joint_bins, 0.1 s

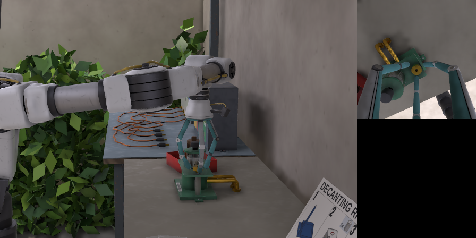R joints 105 25 -94 78 -82 92 28, 595 -33 948, 0 0 -100, -90 -44 0, 44, tips 0 -28 199, 24 14 199, -25 14 199. Torso joints 279. Camera 263 -1552 1377, 17 97 -18, 98 -18 0

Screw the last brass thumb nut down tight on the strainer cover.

128 134 128 132 127 128 126 65 128 128 128 128 128 128 128 128 128 128
